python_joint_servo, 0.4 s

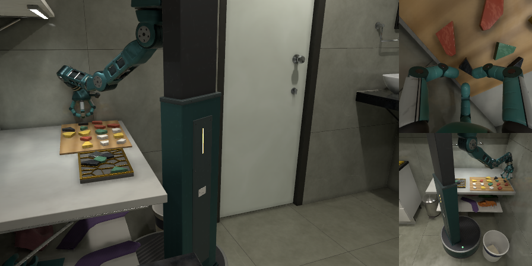R joints -8 48 52 -40 -106 -90, 605 13 48, -3 2 -100, 4 100 1, 28, tips 0 -23 136, 19 11 136, -20 11 136. Torso joints 633. Base. Camera -887 925 470, 59 -75 -29, -78 -62 1
arm.servo_j([-0.148, 0.839, 0.915, -0.696, -1.854, -1.565])
arm.gripper.move(0.028)
arm.move_thumb(0.000, -0.023, 0.136)
arm.move_index(0.019, 0.011, 0.136)
arm.move_middle(-0.020, 0.011, 0.136)
torso.move(0.633)
base.move(0.000, 0.000, 0.000)

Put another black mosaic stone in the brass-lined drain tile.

arm.servo_j([-0.139, 0.916, 0.684, -0.652, -1.823, -1.392])
arm.gripper.move(0.029)
arm.move_thumb(0.000, -0.023, 0.137)
arm.move_index(0.020, 0.011, 0.137)
arm.move_middle(-0.020, 0.012, 0.137)
